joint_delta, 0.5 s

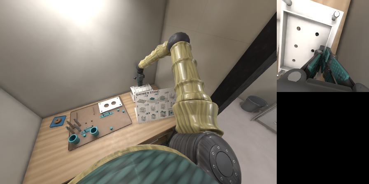R joints 117 41 15 75 -43 -49 -72, 809 -569 135, -3 1 -100, 96 -29 -3, 3. Torso joints 775. Base. Head -36 43. Camera 118 -49 828, 59 -42 -68, -58 -81 0

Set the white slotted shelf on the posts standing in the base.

R497501503495504493495515 B500500500 E501500
